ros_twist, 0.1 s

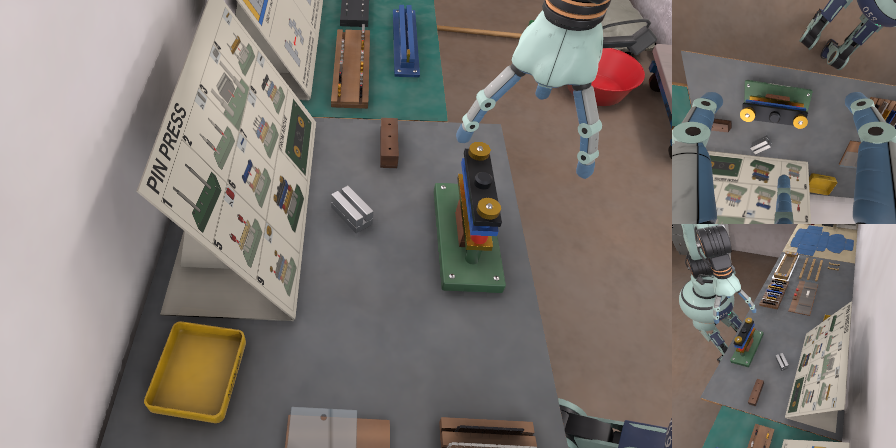R 365 -145 243, 0 0 -100, 0 100 0, 142, tips 0 -82 147, 71 41 147, -71 41 147. Base. Camera 373 418 689, 26 -57 -78, -91 -41 0

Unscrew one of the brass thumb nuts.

twist: {linear: {x: 0.000, y: 0.000, z: 0.000}, angular: {x: 0.00, y: 0.00, z: 0.00}}
gripper: {position: 0.142}
thumb: {thumb_x: 0.000, thumb_y: 0.000, thumb_z: 0.000}
index: {index_x: 0.000, index_y: 0.000, index_z: 0.000}
middle: {middle_x: 0.000, middle_y: 0.000, middle_z: 0.000}
cmd_vel: {linear: {x: 0.085, y: 0.016}, angular: {z: 0.06}}
